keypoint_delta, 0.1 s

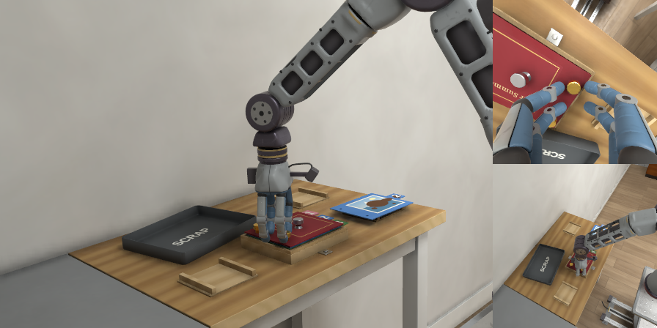R 36 435 1176, 0 100 0, -23 0 -97, 29, tips 18 -23 147, 18 23 146, -18 22 147, -18 -22 147. Base. Camera 492, -1 24 97, 100 6 0

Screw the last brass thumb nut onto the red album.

R501501490474499495525499506t500502500i500499500m500500500r500500500 B500500500
